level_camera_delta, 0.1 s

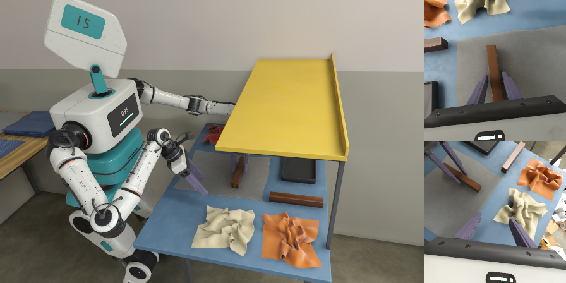R -100 722 880, 46 88 7, 16 0 -99, 80. L 50 815 1080, -12 90 -41, -96 0 27, 42. Base. Camera 841, -4 52 85, 100 9 0

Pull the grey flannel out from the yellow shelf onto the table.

R511503503500496500460 L501491501500500500500 B500500500
